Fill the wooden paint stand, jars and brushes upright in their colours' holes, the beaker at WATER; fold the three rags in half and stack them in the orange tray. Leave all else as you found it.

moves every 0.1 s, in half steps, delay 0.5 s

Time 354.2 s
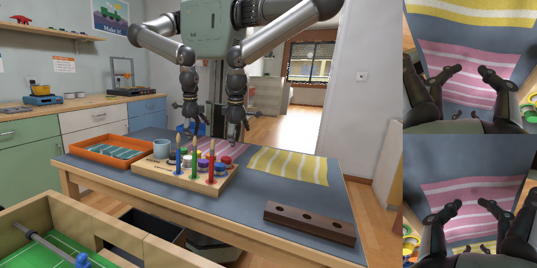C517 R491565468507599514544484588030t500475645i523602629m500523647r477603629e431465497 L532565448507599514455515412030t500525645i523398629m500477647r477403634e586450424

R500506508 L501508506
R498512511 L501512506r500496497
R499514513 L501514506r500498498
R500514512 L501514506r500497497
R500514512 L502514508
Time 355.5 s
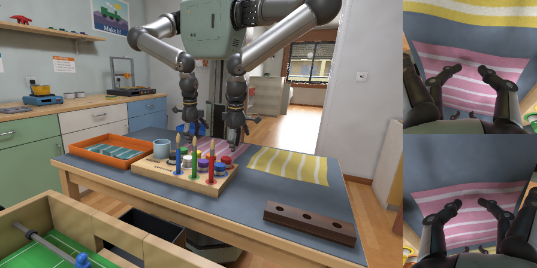C517 R491571471507599514544485588030t500475645i523602629m500523647r477603629e430469499 L533571450507599514455515412030t500525645i523398629m500477647r477398629e584453424

R498504502 L498502502
L500502502
Rt500499500
hold
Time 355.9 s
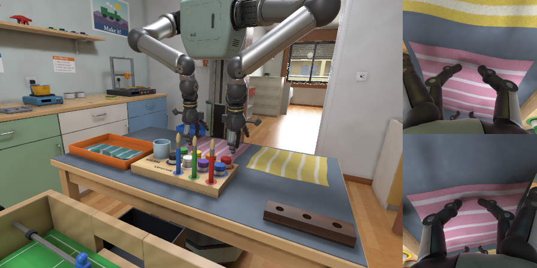C517 R491573472507599514544484588030t500475645i523602629m500523647r477603629e430470499 L533573450507599514455515412030t500525645i523398629m500477647r477397629e584455424

hold
R501502506t500498500 L501500504
hold
R502502508 L502500508t500500501
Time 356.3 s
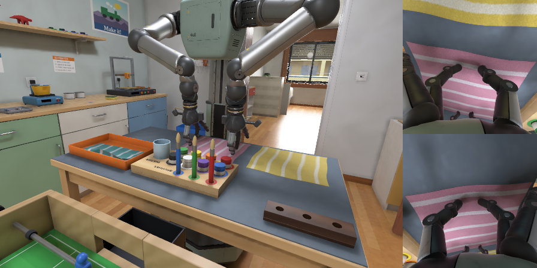C517 R491574472507599513544485588029t500476645i523602629m500523647r477603629e431471499 L533574450507599514455515412030t500525645i523398629m500477647r477397629e583455424

R502502512 L504502509
R505502513t500499501 L504502511
R505502513 L505502513
R505502515 L507502515
R505502515t500503500 L508504517
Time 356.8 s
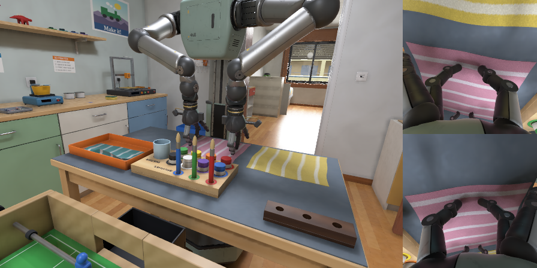C517 R491574472507599513544485588030t500475644i523602629m500523647r477603629e431471499 L533574450507599514455515412031t500525645i523398629m500477647r477397629e583455424

R506504517t500505500 L508504517t500497499
R505504515 L508504517t500496499
R506504517t500507499 L507504515
R506504517t500507499 L507502515t500495499
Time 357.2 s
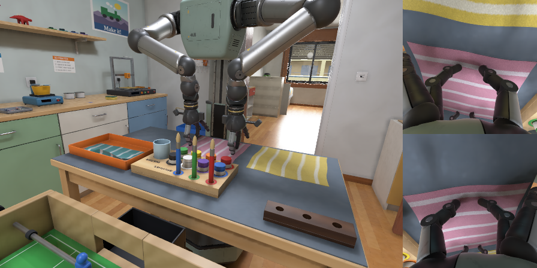C517 R492574473507599513545486588034t500472645i523602629m500523647r477603629e430471499 L533574451506599513456514412032t500527646i523398629m500477647r477397629e584455425

R506504517t500508499 L507502515
R505504515t500507499 L507502513
R505504513 L504502511
Rt500506499 L504502509t500497500
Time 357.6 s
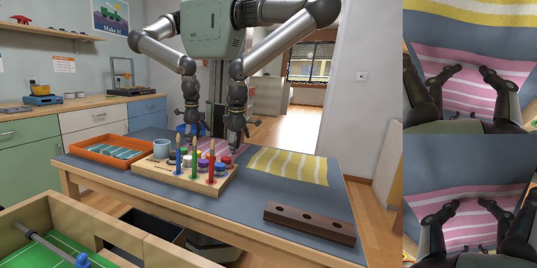C517 R492574474507599512545486588034t500471646i523602629m500523647r477603629e430471499 L534574453506599513456514412033t500527645i523398629m500477647r477397629e585456425

R502502510
Rt500504499
hold
Rt500501499
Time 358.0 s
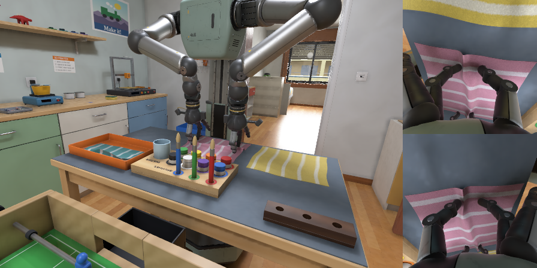C517 R493574476507599513544486588030t500475645i523602629m500523647r477603629e430472500 L535574455506599513456514412030t500524645i523398629m500477647r477397629e585456425

hold
Rt500499500 L504502507
R501500506
R502500508t500498500 L504502509t500498499
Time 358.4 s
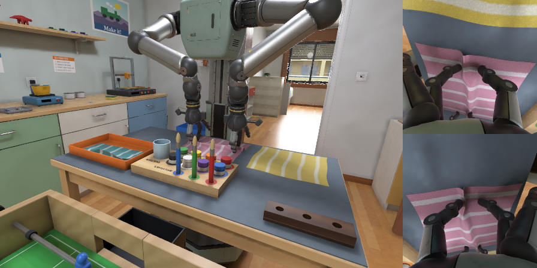C517 R494574477507599513544485588027t500479645i523602629m500523647r477603629e430472500 L535574455506599513456514412030t500524645i523398629m500477647r477397629e586456425

R504500509 L504502511
R504500511t500499500 L507502513
R505500513t500499500 L506500511t500499500
R504502511 L504500511
R504502511 L504500509t500500501
R504502511 L504500511
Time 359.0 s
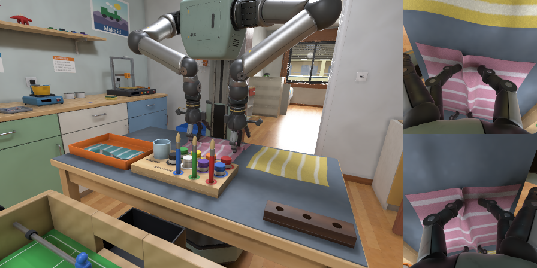C517 R494574478507599513544485588028t500477644i523602629m500523647r477603629e430472500 L536574455506599513456515412030t500524645i523398629m500477647r477397629e586456425

R502502512t500502501 L504500511
R505502513 L504502511t500499500
R505502515t500504500 L504502511
Rt500505500 L504502511
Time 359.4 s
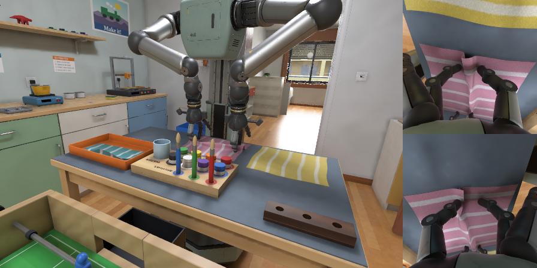C517 R495574479507599513544485588031t500475644i523602629m500523647r477603629e430473500 L537574457506599513456515412029t500523644i523398629m500477647r477397629e586456426

R502504510t500506499 Lt500498499
Rt500507499
Rt500507499 L503502505
Rt500507499
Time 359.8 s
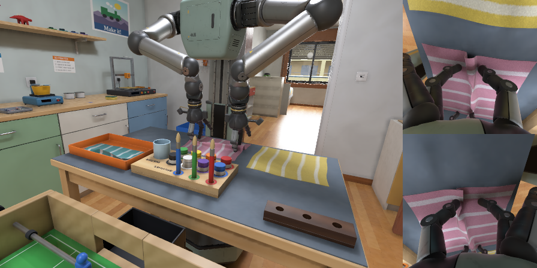C517 R495574480507599513544486588034t500472645i523602629m500523647r477603629e430473500 L537574458506599513455514412031t500525645i523398629m500477647r477397629e587456426

hold
Lt500498500
hold
hold
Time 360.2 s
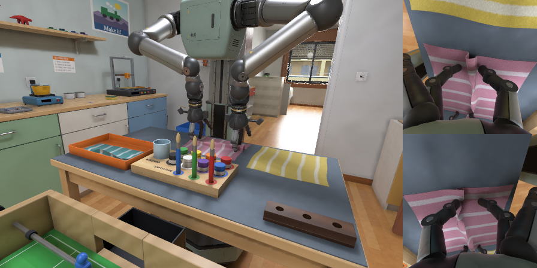C517 R496574481507599513544486588032t500473645i523602629m500523647r477603629e430473500 L537574459506599513456515412031t500526645i523398629m500477647r477397629e587457426

R501502506500500500500
R501502506498500502500t500503499 Lt500497500
R501502506496500503500
R501502506495500503500t500502499
R499502506495500503500
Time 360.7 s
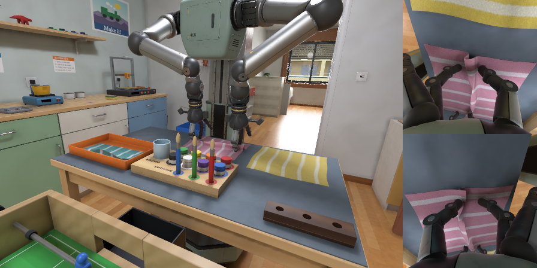C517 R496574481507599513544485588029t500477645i523602629m500523647r477603629e430473500 L538574459506599513455515412031t500525645i523398629m500477647r477397629e587457426

R499502506496500501500t500501500
R501500504496500501500t500499500
hold
Lt500499500
